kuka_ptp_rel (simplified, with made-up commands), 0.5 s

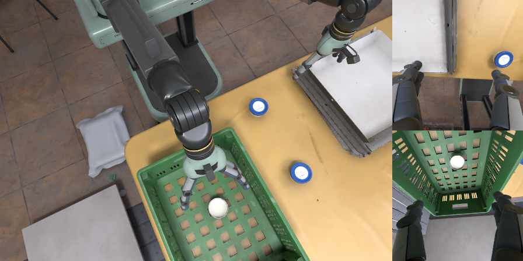R joints -2 105 265 -4 -75 -83, 834 -155 243, 50 -4 -86, 9 100 0, 126, tips 0 -75 146, 12 74 146, -12 74 147. L joints 13 103 189 0 -103 77, 628 306 168, 0 0 -100, 0 -100 0, 126, tips 0 75 145, 12 -74 147, -12 -74 147. Torso joints 508. Camera 892 -188 857, -33 10 -94, 44 90 -6

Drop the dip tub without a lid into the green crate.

R: PTP_REL {A1 0.04, A2 0.65, A3 -2.0, A4 0.03, A5 -0.65, A6 -0.08}
